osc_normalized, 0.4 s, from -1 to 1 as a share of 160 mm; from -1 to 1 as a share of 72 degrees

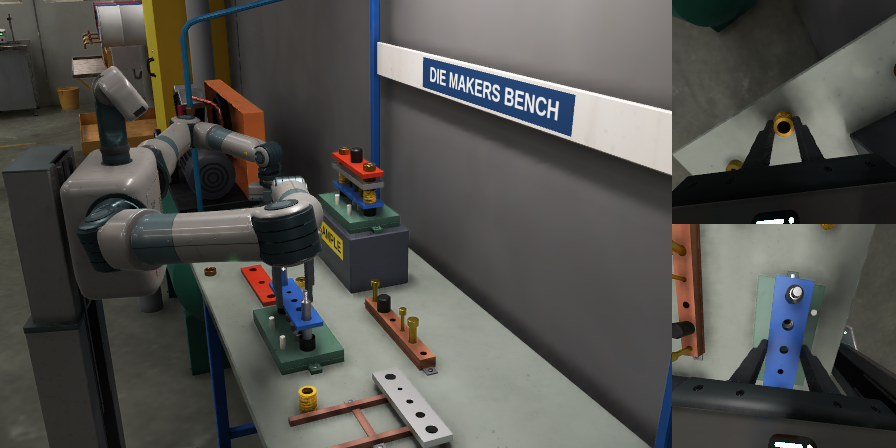R 438 -142 110, 0 0 -100, -97 -24 0, 60. L 400 454 36, 0 0 -100, 99 -16 0, 35. Base. Camera 393 -1531 832, 10 93 -36, 99 -11 -2

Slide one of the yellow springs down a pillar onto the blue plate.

[0.002, -0.001, -0.140, 0.000, 0.000, 0.000, 0.22, -0.004, 0.001, -0.002, 0.000, 0.000, 0.000, 0.61, 0.000, 0.000, 0.000]
